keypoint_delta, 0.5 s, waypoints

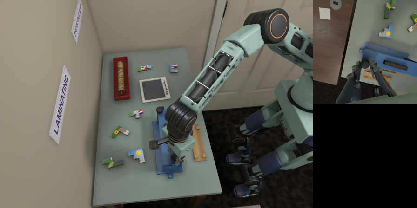R 52 780 309, -1 100 0, -59 0 81, 27. Base. Camera 925, -2 82 58, 100 2 0

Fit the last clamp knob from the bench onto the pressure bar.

R500506500495499508505499493 B500500500
